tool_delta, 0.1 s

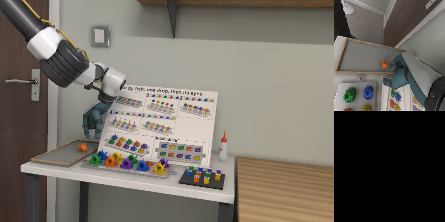R -261 258 1116, 7 98 -20, -78 18 60, 21, tips 15 22 125, 15 72 125, 6 43 74, -10 40 66, -22 39 59. Base. Camera 336, 1 13 99, 100 -6 0

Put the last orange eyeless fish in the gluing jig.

R503528506488489475501t500500500i500500500m500500500r500500499l500500500 B500500500
